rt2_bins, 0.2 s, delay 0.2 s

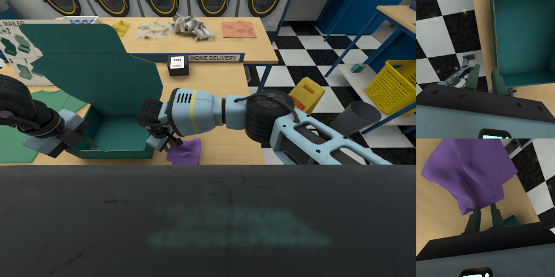R 392 164 39, 0 1 -100, -91 42 0, 23. L 316 372 171, 0 1 -100, 93 -36 0, 27. Base. Head 0 60. Camera 131 0 561, 50 0 -87, 0 -100 0

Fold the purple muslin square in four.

0 132 125 130 128 128 119 183 128 128 128 128 128 128 193 128 128 128 128 128
